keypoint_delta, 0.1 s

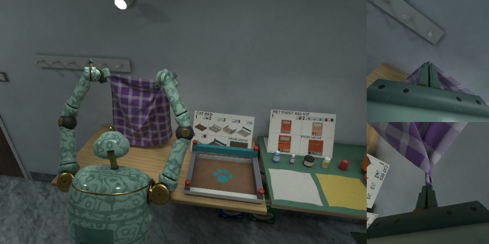R -59 467 1293, 15 33 93, -66 -66 35, 2. L -457 469 1358, 15 34 93, 95 -32 -4, 2. Base. Camera 1834, 0 51 86, 100 0 0

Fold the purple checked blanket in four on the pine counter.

R500499500497497502503502498 L500500500496500501505497501 B500500500
